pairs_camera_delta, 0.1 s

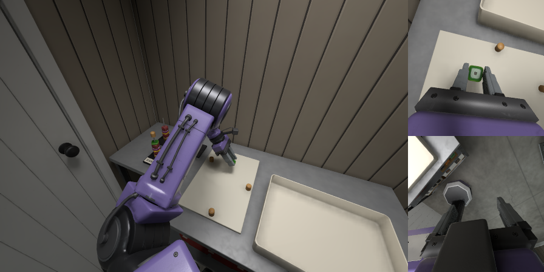R 497 348 -30, 0 81 59, 58 48 -66, 94. L 135 116 743, 54 79 30, -39 55 -74, 34. Base. Head 55 36. Camera 620, 0 -81 -59

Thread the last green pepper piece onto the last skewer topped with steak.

R: position x=-1 y=+0 z=+0 | L: position x=-63 y=-66 z=+7 rotation rx=+0.0 ry=-12.5 rz=-9.1 grip=-2 | base forward=+0 left=+0 turn_left=+0.0 | head pan=-0.1 tilt=+0.0
